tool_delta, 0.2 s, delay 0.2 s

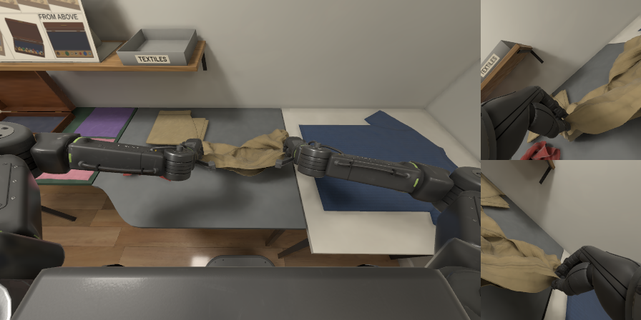R 172 473 369, 0 97 25, 1 -25 97, 1, tips 13 33 105, 18 47 106, 6 45 107, -10 38 102, -23 40 92. L -148 473 361, -1 97 25, 4 25 -97, 0, tips 12 -30 105, 19 -43 106, 3 -43 107, -11 -38 102, -23 -40 92. Base. Head 0 54. Camera 635, 0 81 58, 100 0 0

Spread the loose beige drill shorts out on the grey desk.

R502535457489500500499t504536479i498480490m498486492r500501500l500501500 L495464457511501502500t505463480i496522489m501512493r500499501l500500500 B500500500
